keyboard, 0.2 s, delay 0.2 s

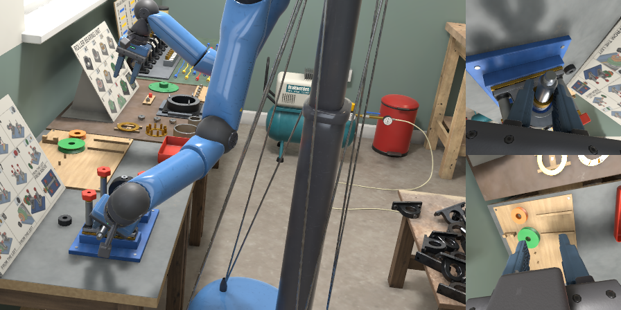R -288 608 1884, -28 96 2, 95 28 -11, 44. L -224 755 1216, -34 68 65, -86 -50 7, 28. Base. Camera 832, 4 41 91, 100 -9 0

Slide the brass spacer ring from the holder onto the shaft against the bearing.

L> z11
